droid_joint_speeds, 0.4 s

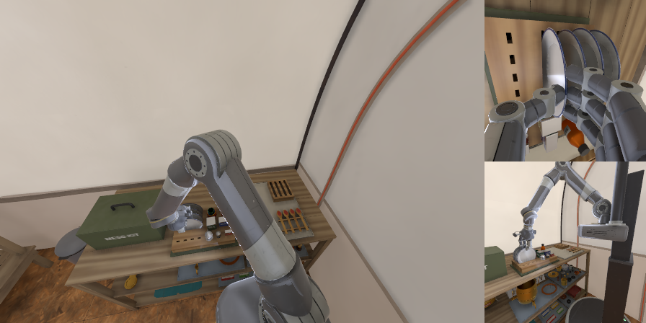R joints -22 40 24 114 -87 42 101, 543 306 177, 43 -9 -90, 89 -8 44, 0, tips 0 -12 175, 30 8 177, 0 10 178, -30 7 177. Torso joints 840. Base. Camera 22 134 959, 74 -21 -64, -27 -96 0

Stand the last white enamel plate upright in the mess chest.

[0.04, 0.03, 0.05, -0.01, -0.06, 0.03, 0.02, 1.00, 0.000, 0.000, 0.000, 0.000, 0.000, 0.000, 0.000, 0.000, 0.000, 0.000, 0.000, 0.000, 0.000, 0.000, 0.000, 0.000]
